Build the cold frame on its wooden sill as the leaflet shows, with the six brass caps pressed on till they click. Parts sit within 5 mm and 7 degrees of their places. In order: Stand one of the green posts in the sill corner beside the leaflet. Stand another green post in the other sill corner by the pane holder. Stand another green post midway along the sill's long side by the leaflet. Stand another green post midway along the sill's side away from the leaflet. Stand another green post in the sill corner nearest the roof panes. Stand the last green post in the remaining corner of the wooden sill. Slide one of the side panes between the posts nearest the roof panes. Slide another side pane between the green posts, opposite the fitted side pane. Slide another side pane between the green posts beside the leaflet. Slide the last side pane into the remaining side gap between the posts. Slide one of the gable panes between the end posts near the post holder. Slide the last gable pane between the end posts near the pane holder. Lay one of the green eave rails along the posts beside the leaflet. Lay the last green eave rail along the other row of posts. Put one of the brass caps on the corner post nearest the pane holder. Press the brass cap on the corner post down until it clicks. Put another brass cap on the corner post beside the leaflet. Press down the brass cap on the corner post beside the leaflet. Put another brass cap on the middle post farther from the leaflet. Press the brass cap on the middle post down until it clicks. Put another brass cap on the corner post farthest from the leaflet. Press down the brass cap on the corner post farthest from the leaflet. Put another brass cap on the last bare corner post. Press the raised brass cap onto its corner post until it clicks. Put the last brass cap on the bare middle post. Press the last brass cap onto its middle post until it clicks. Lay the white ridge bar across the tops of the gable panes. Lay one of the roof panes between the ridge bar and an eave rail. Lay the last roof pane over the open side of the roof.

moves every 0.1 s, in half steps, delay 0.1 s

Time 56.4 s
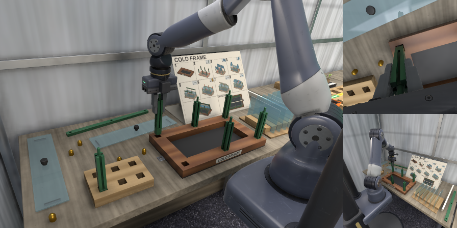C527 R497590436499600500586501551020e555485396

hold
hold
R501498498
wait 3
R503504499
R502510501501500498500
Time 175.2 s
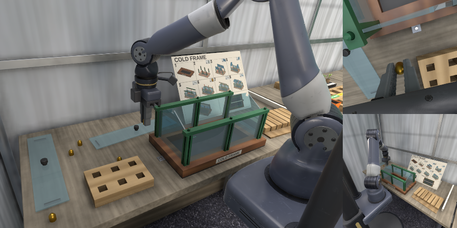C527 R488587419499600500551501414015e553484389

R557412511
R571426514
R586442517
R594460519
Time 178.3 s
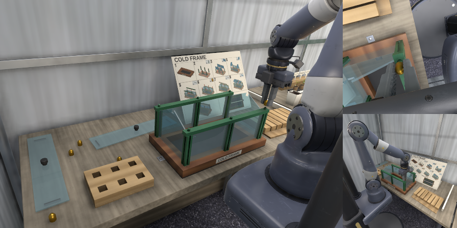C527 R593580439500600500551500414015e594472371

hold
hold
R500504500
R501508498
R501512498
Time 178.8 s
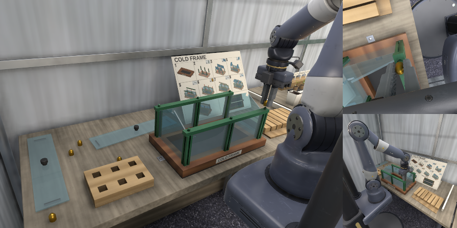C527 R593581439500600500551500414015e594472372

R502512501
R502512501
R500510500
R500506500
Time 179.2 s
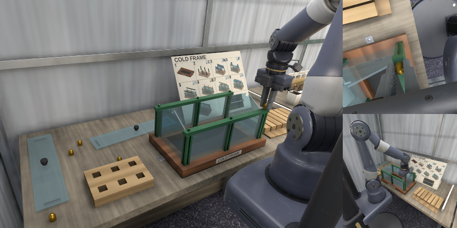C527 R593584439500600500551500414015e594472373

hold
hold
R500500500500500500511
hold
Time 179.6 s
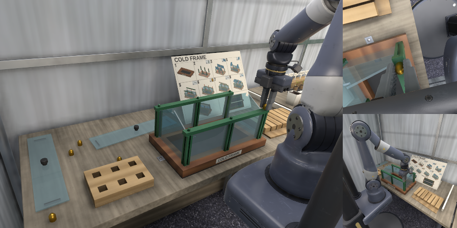C527 R593584439500600500551500414021e594472374

hold
hold
R500498500
R500488500
R500476500
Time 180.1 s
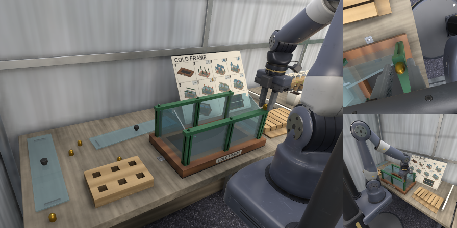C527 R593583439500600500551500414026e594472373

R502474501
R502476501
R500486500
hold
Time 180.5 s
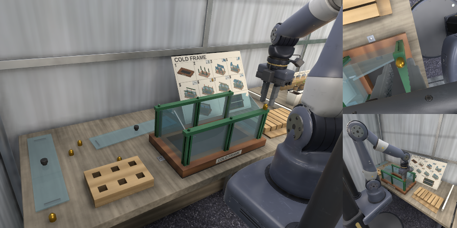C527 R593578439500600501551500414026e594472370

hold
R501500498500500500474
hold
hold
hold
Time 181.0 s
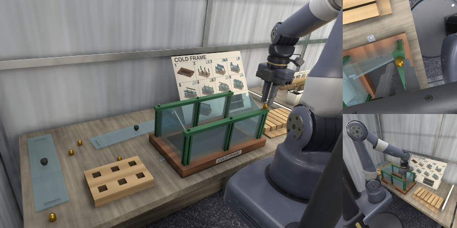C527 R593578439500600501551500414007e594472369

hold
hold
R502500501
R502508501
R499516502
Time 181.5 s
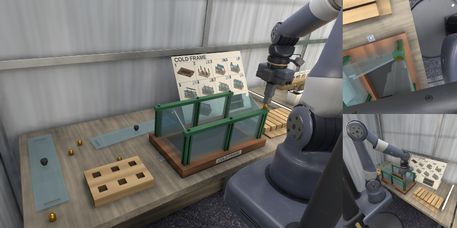C527 R593578439500600501551500414000e594472370

R500520500
R500524500
R501530498
R501534498
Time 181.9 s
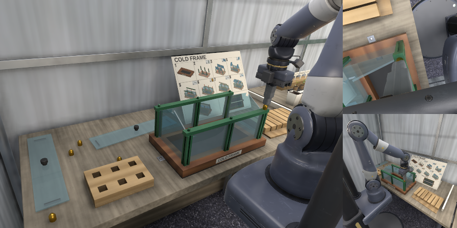C527 R593580439500600501551501414000e594472371

hold
R499534497
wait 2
R499520497
R499506497
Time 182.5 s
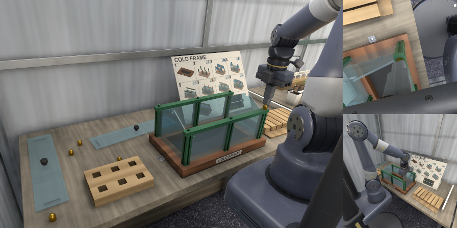C527 R593580439500600501551501414000e594472371

R501492498
R497476501
R478464513
R455462526
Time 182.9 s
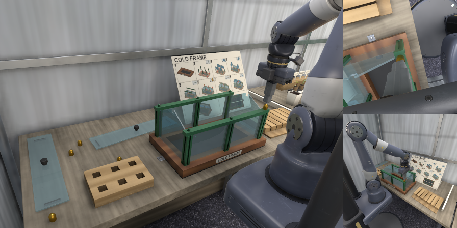C527 R591575440500600501551500414000e594472369

R434472541
R418480550
R409486555501500498500
R406488555502500496500
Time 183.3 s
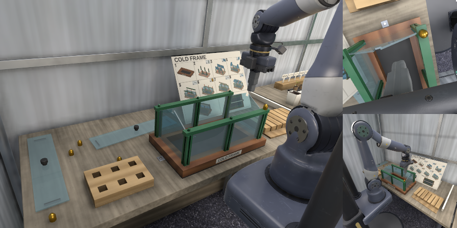C527 R574570451501600501551500414000e592472378

R409488555504500497500
R411486556504500497500
R411486556504500497500
R408488556502500496500
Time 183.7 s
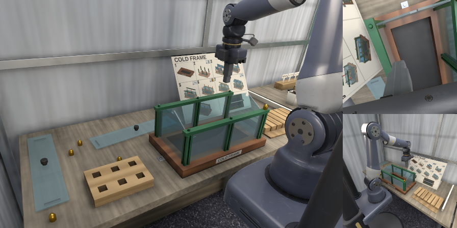C527 R554567463504600503551500414000e584475391

R409488555502500496500
R412486554504500497500
R412486554504500497500
R412488554504500497500
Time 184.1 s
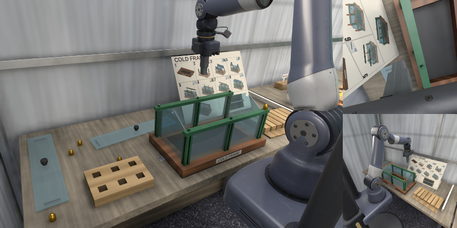C527 R534564475508600504550500414000e572481404

R412488554504500497500
R415486553504500497500
R412486554504500497500
R412490554505500496500
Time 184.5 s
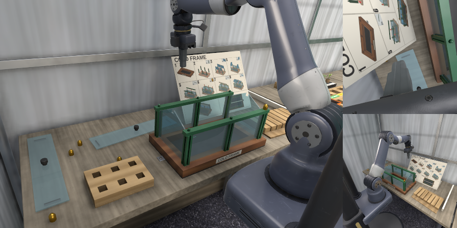C527 R515561487510599506550500414000e559492417

R418510550
R431536543502500496500
R459566528502500496500
R482592513504498497534
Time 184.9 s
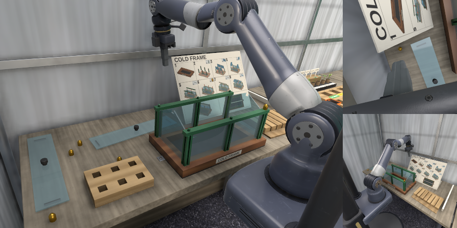C527 R499569496514599507550499413000e545510427

R498600504
R503604499502500501500
R503606499
R503602499
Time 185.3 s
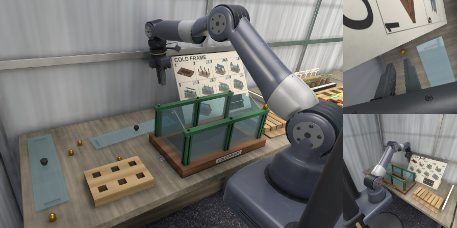C527 R499592497515599509551500414026e543514429

R503594499
R503578499
R503556499
R503534499
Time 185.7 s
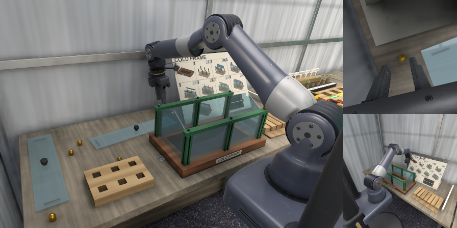C527 R499610497515599509551500414034e541520432

R503514499
hold
hold
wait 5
R504510497
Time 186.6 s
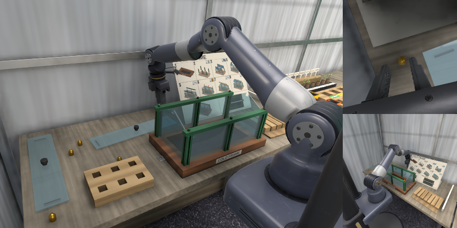C527 R499611497514599509551500414034e541521432

R504522497
R504534497
R503538499
R503532499
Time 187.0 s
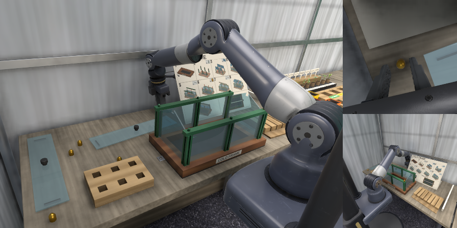C527 R499618497514599509551500414034e540524433

R503524499
R503512499
hold
hold
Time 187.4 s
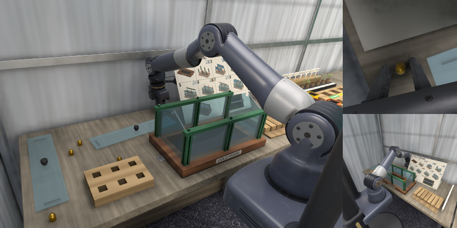C527 R499622497514599509551500414034e539526434

R503498499500500500466
hold
hold
hold
hold
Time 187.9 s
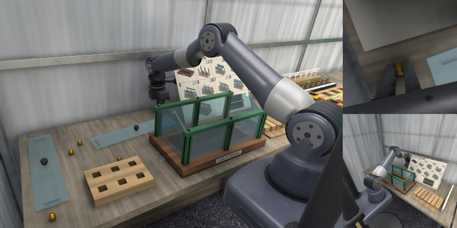C527 R499622497515599509551500414015e539526434

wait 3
R501490498
R501478498
R502458501
R502438501
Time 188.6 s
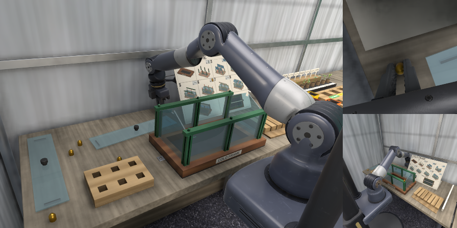C527 R499619497515599509551500414015e540524433

R503414499
R502398496
R503390495
R506386492
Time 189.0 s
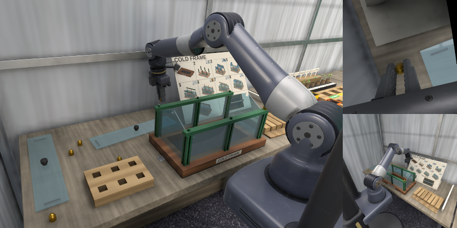C527 R499600497514599509551500414015e543514429

R512390481
R519396467
R530416446
R542440427
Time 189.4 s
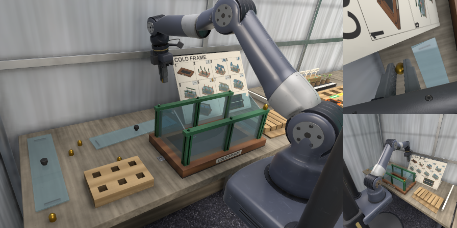C527 R502577491514599509551501414015e549501421

R552474416
R564498414
R580510427
R597510446
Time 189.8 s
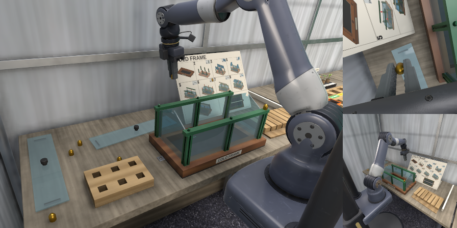C527 R514572473514599509551501414015e561486407

R605508475
R610506496
R611504512
R607502523
